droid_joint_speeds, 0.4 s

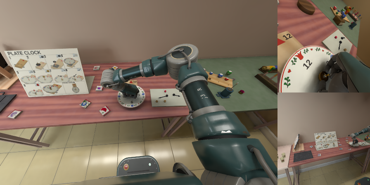R joints 95 6 -112 90 -96 103 -18, 499 12 35, 0 1 -100, 19 -98 -1, 10, tips 17 29 106, 18 64 107, 6 44 71, -10 40 63, -21 39 57. Torso joints 628. Base. Head -5 52. Camera 129 -7 542, 62 -5 -79, -8 -100 0

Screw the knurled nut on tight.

[-0.18, -0.07, 0.15, -0.84, 0.94, 0.15, 1.39, 1.00, 0.000, 0.000, 0.000, 0.000, 0.000, 0.000, 0.000, 0.000, -0.009, 0.000, 0.002, -0.009, 0.000, 0.002, -0.009, 0.000, 0.000, 0.000, 0.000, 0.00, 0.00]
